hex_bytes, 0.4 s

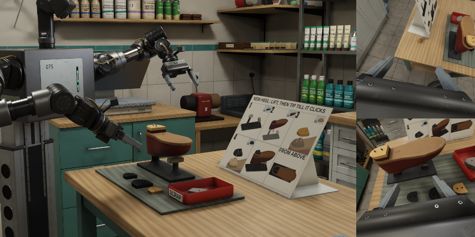R -156 328 1565, 71 57 41, 50 0 -87, 86. L 27 186 2074, 44 73 -52, -83 10 -55, 110. Camera 466, 0 16 99, 100 0 0

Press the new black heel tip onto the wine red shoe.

5DCA5D96B7F081780338C801801801800800800000
